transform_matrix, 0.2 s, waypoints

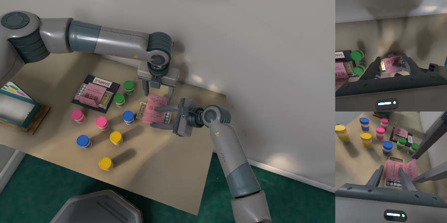R 616 5 833, -18 74 -65, 93 33 13, 55. L 685 43 873, 1 0 -100, 32 -95 1, 79. Base. Camera 356 -167 1566, 38 18 -91, 54 -84 6
right matrix: -0.309 0.935 -0.175 0.616 0.583 0.332 0.741 0.005 0.751 0.127 -0.648 0.833; gripper: 0.055
left matrix: 0.948 0.317 0.005 0.685 0.317 -0.948 -0.005 0.043 0.003 0.006 -1.000 0.873; gripper: 0.079
base: 0.000 0.000 0.000

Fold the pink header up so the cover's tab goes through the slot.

right matrix: -0.386 0.916 -0.108 0.613 0.560 0.326 0.762 0.005 0.733 0.234 -0.639 0.825
left matrix: 0.951 0.309 0.005 0.684 0.309 -0.951 -0.002 0.043 0.004 0.004 -1.000 0.875; gripper: 0.077
